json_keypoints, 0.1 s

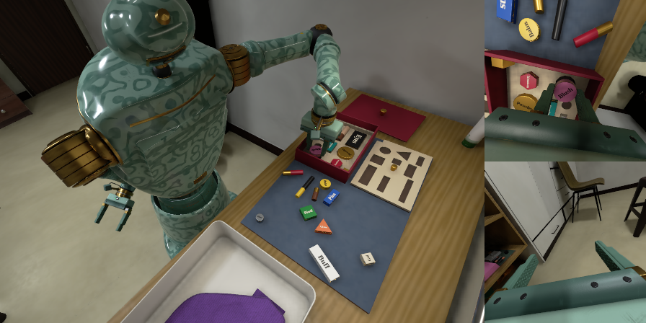R -132 -323 497, 36 -89 -28, -93 -36 -4, 110. L 428 297 788, -1 0 -100, -100 -5 1, 40. Base. Camera 657 -242 1367, -50 45 -74, 74 67 -9
{"right": {"points": [-174.7, -216.4, 530.7, -71.2, -299.8, 499.5, -192.4, -346.7, 494.4]}, "left": {"points": [428.5, 296.8, 908.0, 397.6, 295.5, 788.2, 457.8, 298.7, 787.8]}, "base": [0.0, 0.0, 0.000]}

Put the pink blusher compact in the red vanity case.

{"right": {"points": [-174.7, -216.5, 530.7, -71.3, -299.9, 499.5, -192.4, -346.8, 494.3]}, "left": {"points": [427.5, 296.3, 903.3, 400.0, 295.2, 783.4, 454.3, 298.0, 783.2]}, "base": [-0.3, -0.2, 0.000]}
